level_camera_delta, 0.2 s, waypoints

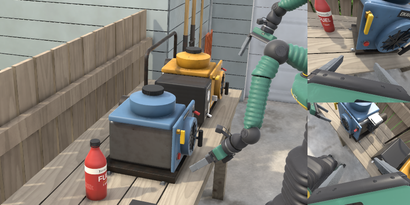R 480 535 2040, -43 90 -8, -69 -26 67, 110. L 209 835 1549, -59 68 43, 59 1 81, 110. Base. Camera 1746, 1 35 94, 100 -2 0

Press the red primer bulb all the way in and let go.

done
